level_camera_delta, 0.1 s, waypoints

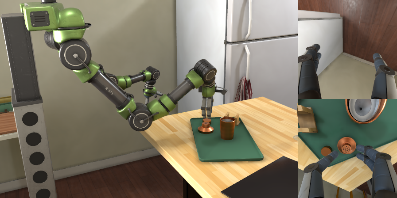R 253 576 1434, 1 100 0, -38 0 -92, 44, tips 0 -31 145, 12 30 147, -12 30 147. L 18 758 2092, 35 88 32, -84 45 -30, 126, tips 0 75 145, 12 -74 147, -12 -74 147. Base. Camera 1588, -1 33 95, 100 4 0

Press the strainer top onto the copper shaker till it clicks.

R490523509500500501495t500502499i500498499m500498499 L501500499500500500500 B500500500
